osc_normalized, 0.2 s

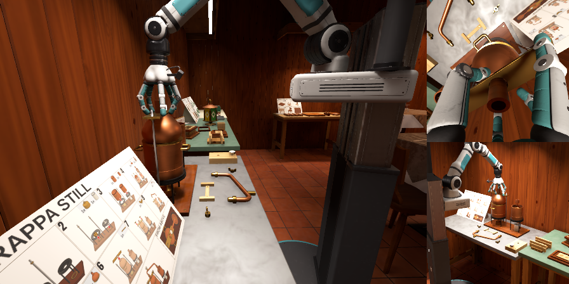R 599 253 356, 3 1 -100, 94 34 4, 72, tips 0 -35 147, 95 -31 142, 28 39 147, -29 39 147, -91 -31 144. Base. Camera 189 844 425, 33 -91 -26, -94 -34 -2

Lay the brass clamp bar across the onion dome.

[-0.013, -0.006, 0.276, 0.000, 0.000, 0.000, -0.19, 0.000, -0.056, -0.006, 0.054, -0.016, -0.045, 0.016, 0.023, 0.000, -0.011, 0.023, 0.000, -0.095, -0.027, -0.068, 0.000, 0.000, 0.000]
